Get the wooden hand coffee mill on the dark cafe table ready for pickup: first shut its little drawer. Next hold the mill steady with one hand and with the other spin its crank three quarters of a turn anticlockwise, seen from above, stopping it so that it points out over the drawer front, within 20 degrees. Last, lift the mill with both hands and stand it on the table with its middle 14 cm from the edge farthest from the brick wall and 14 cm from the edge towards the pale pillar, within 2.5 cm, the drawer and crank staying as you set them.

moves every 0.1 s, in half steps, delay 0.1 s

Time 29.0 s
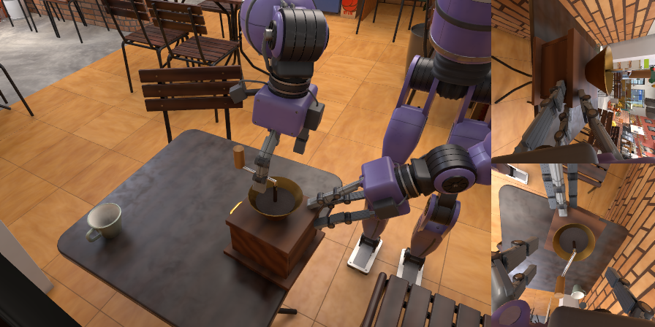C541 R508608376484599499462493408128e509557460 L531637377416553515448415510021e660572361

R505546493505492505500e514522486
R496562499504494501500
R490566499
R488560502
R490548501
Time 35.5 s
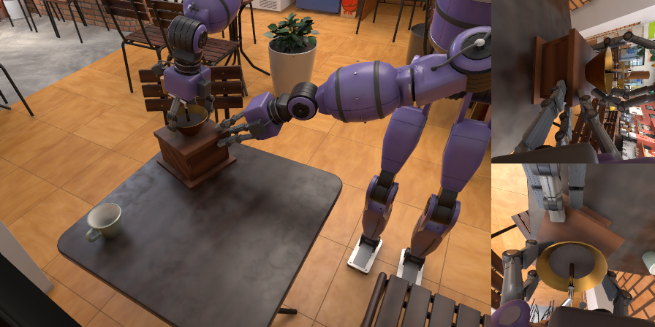C541 R453631451482598505449495414099e505544516 L478637448420552530451414517020e604575410

hold
R498500500500500500526 L498500500500500498525
hold
hold
hold
R500500500 L500498500
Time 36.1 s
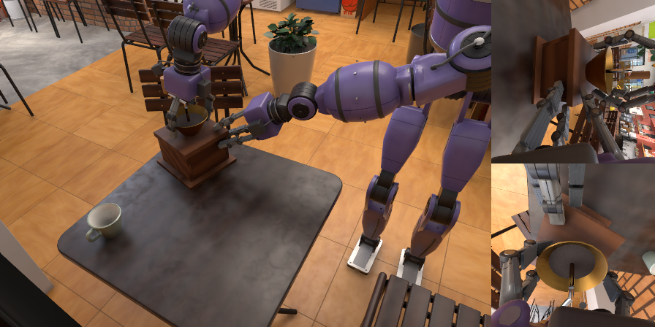C541 R452631451482598505449496414116e505545516 L478637448420552530451415517044e603575410

hold
R504494499500498500500 L506500497
R506480499498498500500 L517500492498500498500
R510462497498498500500 L530498486
R514442496 L540492483
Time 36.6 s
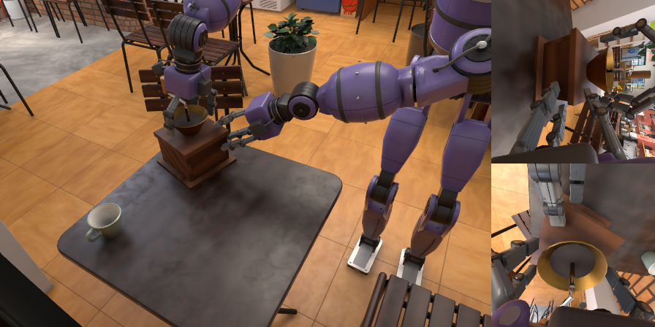C541 R453628451482598504450495414128e505541518 L480637447421553529450415518045e607578406

R514430496 L546482482
R514422496 L550466480
R514422496 L552456479
R514420496 L554452479
R516420496 L548456484
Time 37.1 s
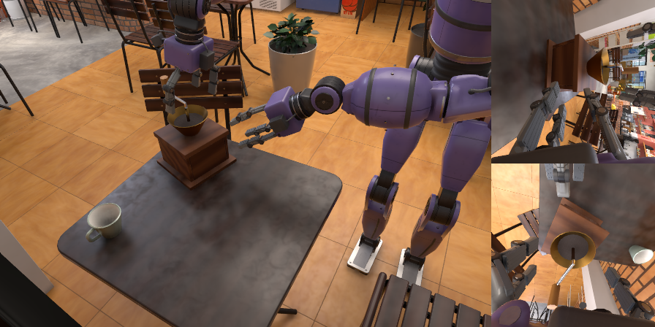C541 R457608450482598504450494413128e505527521 L494629442421554529450416518045e622585393

R514422496 L537464487
R512434496 L521478493
R508452497 L508490497
R504470499 L502498500
R502484500
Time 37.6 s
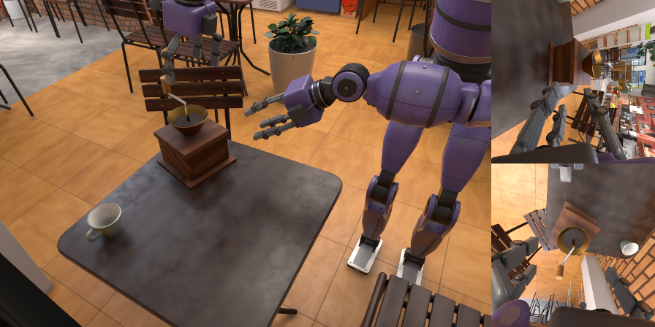C541 R460591449482598504450495413128e506516522 L501623439421553529450415518045e627585389

hold
hold
hold
hold
hold
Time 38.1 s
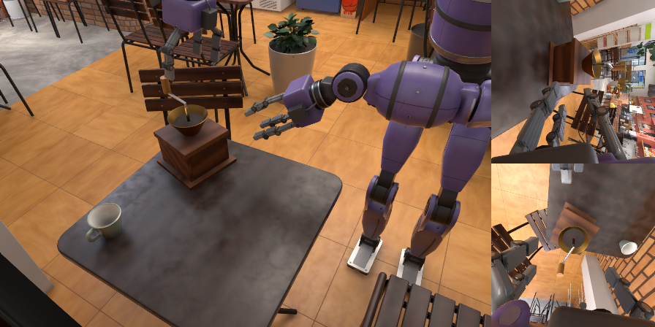C541 R461590449482598504450495413128e506516522 L501623439421553529450415518045e627585389

hold
hold
hold
hold
hold
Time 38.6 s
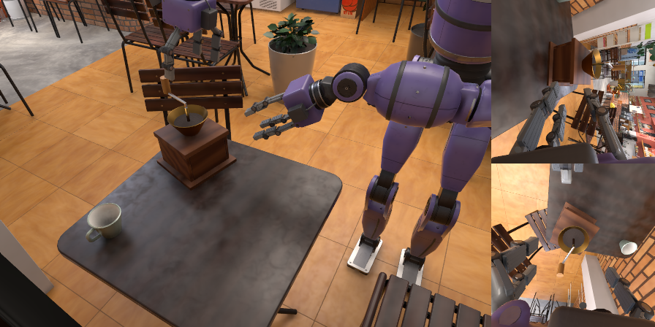C541 R461590449482598504450495413128e506516522 L501623439421553529450415518045e627585389

done
